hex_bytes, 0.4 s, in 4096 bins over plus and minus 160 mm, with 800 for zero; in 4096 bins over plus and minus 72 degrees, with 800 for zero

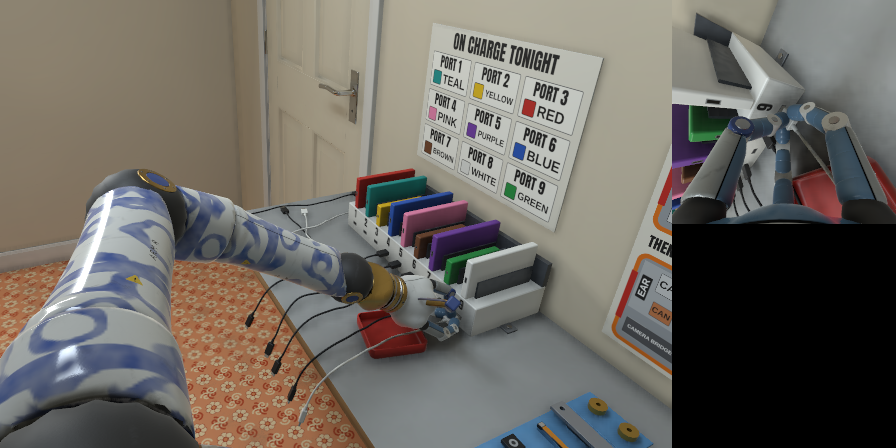R 222 554 702, 75 55 38, -49 84 -25, 4, tips 0 -1 143, 13 5 145, -13 6 145. Base. Camera 1367, 2 47 88, 100 -4 0

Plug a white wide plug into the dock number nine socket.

8057E182E800800800EC68008008007EF7FD7FA800800800800800800
